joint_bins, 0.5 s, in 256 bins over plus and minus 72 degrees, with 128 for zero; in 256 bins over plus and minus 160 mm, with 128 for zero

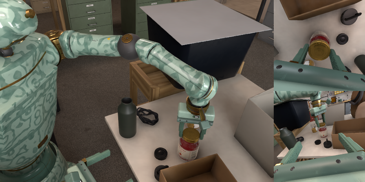R joints 32 48 -27 130 -120 30 -21, 525 -103 155, 57 82 -10, 82 -57 0, 106. L joints 118 7 -114 40 144 -99 159, 703 132 111, 1 0 -100, -99 -15 -1, 59. Torso joints 164. Camera 699 -441 723, -25 74 -62, 95 33 0

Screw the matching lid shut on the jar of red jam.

128 128 128 128 128 128 128 246 126 128 132 126 125 126 109 115 128
